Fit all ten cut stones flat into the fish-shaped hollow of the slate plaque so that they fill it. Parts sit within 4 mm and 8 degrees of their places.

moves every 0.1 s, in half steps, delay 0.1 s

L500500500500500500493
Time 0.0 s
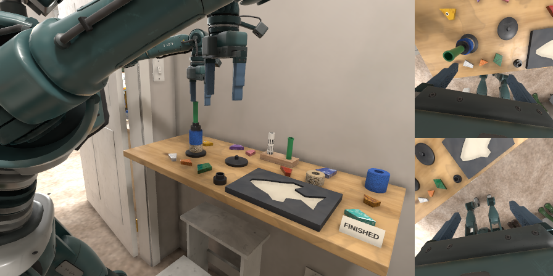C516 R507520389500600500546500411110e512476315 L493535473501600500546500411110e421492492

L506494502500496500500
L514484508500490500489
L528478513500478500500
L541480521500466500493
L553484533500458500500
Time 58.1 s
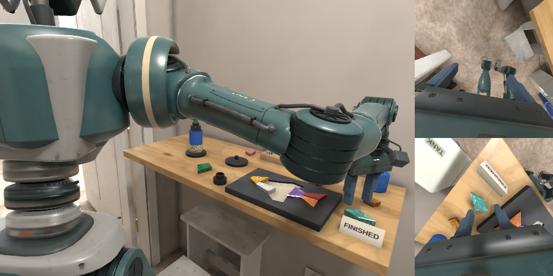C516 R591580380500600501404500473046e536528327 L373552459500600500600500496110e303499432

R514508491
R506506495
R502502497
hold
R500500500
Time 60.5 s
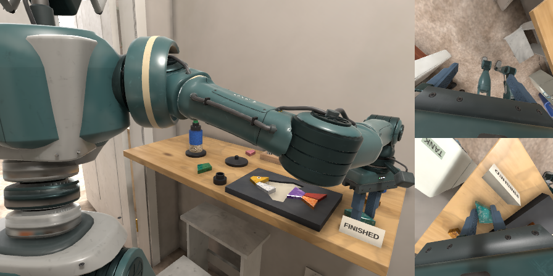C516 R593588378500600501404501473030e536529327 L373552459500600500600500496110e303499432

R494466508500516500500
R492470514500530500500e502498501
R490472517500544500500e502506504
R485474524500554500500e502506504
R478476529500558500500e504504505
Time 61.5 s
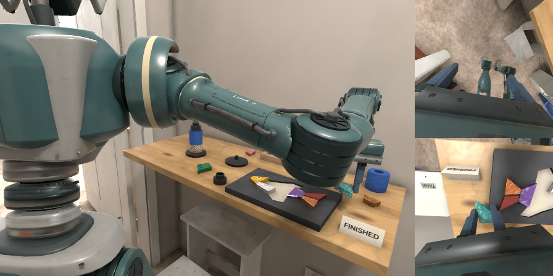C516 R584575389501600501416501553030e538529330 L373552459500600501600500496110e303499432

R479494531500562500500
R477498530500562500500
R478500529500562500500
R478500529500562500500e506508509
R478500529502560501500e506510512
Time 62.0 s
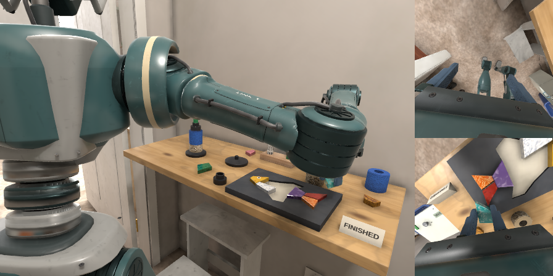C516 R578574397501600500458500591030e540528332 L373552459500600501600500496110e303499432

R477502530500562500500e508508513
R477504530500562500500e508508513
R477504530501562498500
R478504529500562500500
R478506529500562500500e509504514
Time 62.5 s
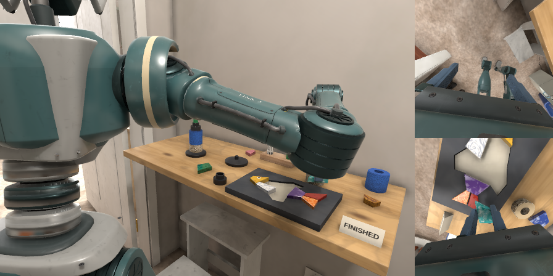C516 R572575404501600500514500599030e542529336 L373552459500600500600500496110e303499432

R479508531500562500500e510506517
R478510529502560501500e510502517
R478508529502560501500e510502517
R478510529500556500500e510504517
R478510529500550500500e510500517
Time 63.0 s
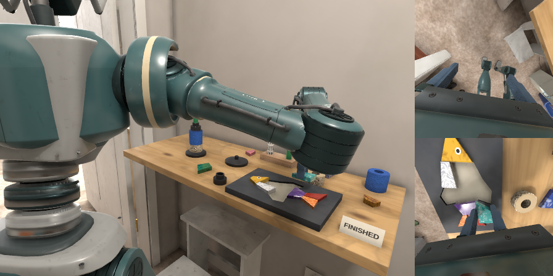C516 R566577412500600500565500576030e545530341 L373552459500600501600500496110e303499432

R482512524500536500500e509496514
R485512519500522500500e508498513
R490510513500512500500
R494506508
R496506505
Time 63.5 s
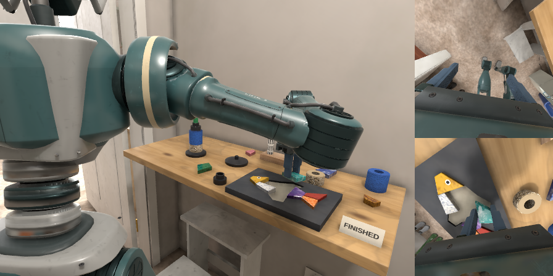C516 R561580417500600500582500558030e546530344 L373552459500600500600500496110e303499432

hold
hold
R500500500
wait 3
R500500500500502500500
R498504499
R498508499
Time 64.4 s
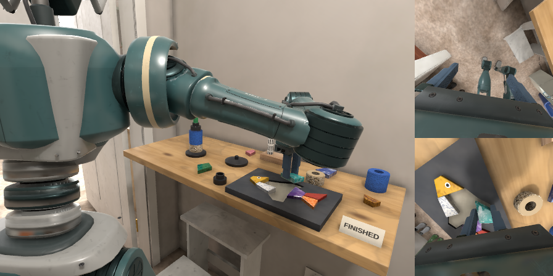C516 R561581418500600500582500557030e546529344 L373552459500600501600500496110e303499432

R500510500
R501510498
R500510500
R500510500
R500508500
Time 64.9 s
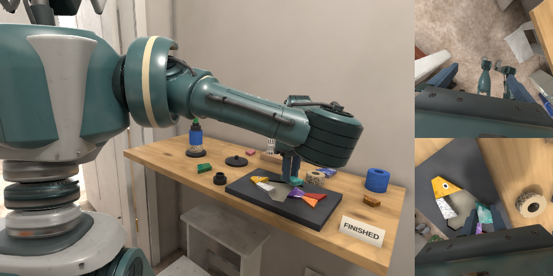C516 R561584418500600500582500557030e546529344 L373552459500600501600500496110e303499432

R500508500
R500510500
R503508500
R504504501
R506502499
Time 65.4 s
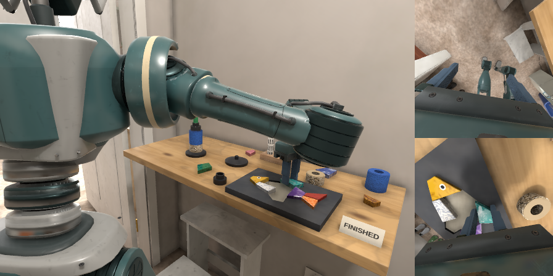C516 R561586418500600500582500557030e547529344 L373552459500600501600500496110e303499432

R506502499
hold
R503500500
hold
hold
R500500500500500500510
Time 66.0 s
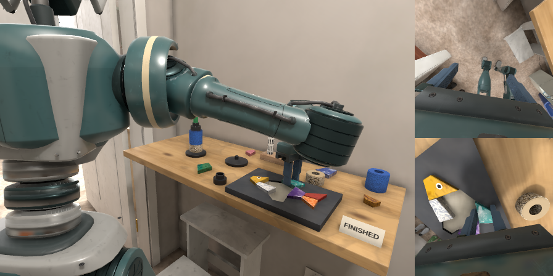C516 R562587418500600500582500557030e547529344 L373552459500600501600500496110e303499432

R500500500500500500506
hold
hold
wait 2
R500484500e498506499
R503470500e498506499
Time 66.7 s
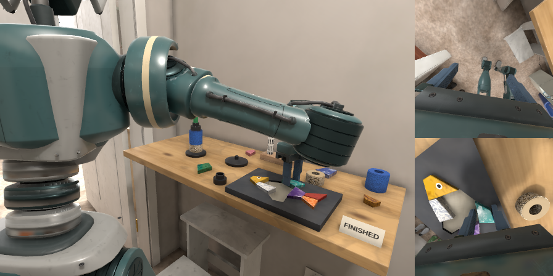C516 R562586418500600500582500557036e547529344 L373552459500600501600500496110e303499432

R509468494
R520474490500502500503
R538480483500506500500
R553486477500510500500
R571490469500510500500e497506498
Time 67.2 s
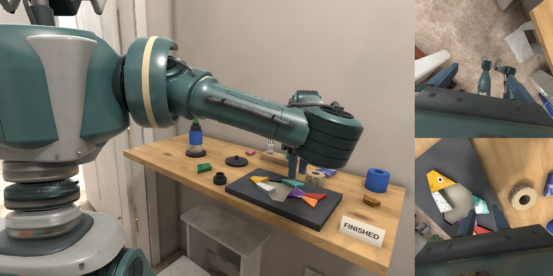C516 R568579415500600501584500555039e546529343 L373552459500600501600500496110e303499432

R587494461500510500500
R591498459500512500500
R591502459500512497500e509492512
R590504461500510497500e511494518
R590508461500508500500e513492525
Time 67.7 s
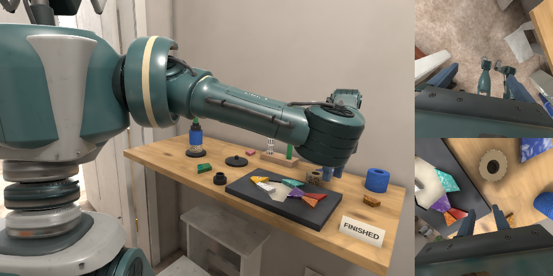C516 R592578405500600501589500546039e547528345 L373552459500600500600500496110e303499432

R577510468500506500500
R559510475500504497500
R540508483500502497500
R528508489
R518508493
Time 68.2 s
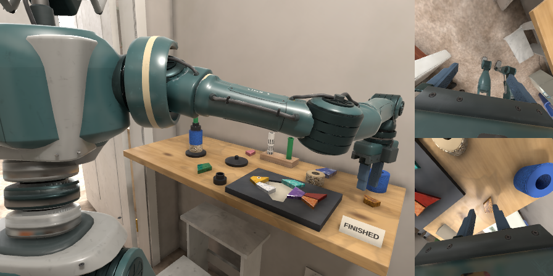C516 R609581399500600501591500542039e550525351 L373552459500600501600500496110e303499432

R510506497
hold
hold
R500500500
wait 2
R498516499
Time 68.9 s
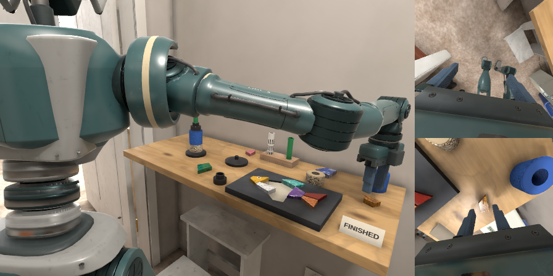C516 R611582398501600501591499542039e551525352 L373552459500600501600500496110e303499432

R500532497500502500500
R501536498
R502530501
R500518500
R500510500500500500477
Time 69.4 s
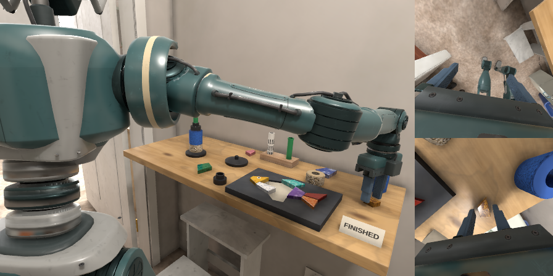C516 R611589398500600501591499541039e551526352 L373552459500600501600500496110e303499432

R500504500500502500500e499508502
hold
hold
hold
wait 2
R500488500
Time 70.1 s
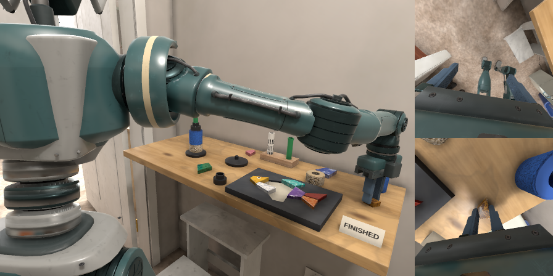C516 R611590398501600501592499540023e551527352 L373552459500600501600500496110e303499432

R497474500
R489462502500496500500
R477458500500490500500
R460458500500480500500
R441462498500472500500e479516459
